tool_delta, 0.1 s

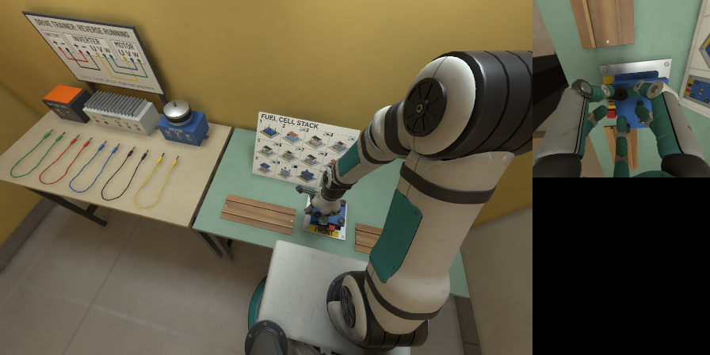R 208 784 318, 0 100 0, 96 0 28, 45, tips 0 -31 147, 28 -10 146, 19 24 146, -17 25 146, -29 -10 146. Base. Camera 909, 0 86 51, 100 0 0

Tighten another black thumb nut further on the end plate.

R501510499500500450501t500499500i501500500m500500500r499500500l500500500 B500500500
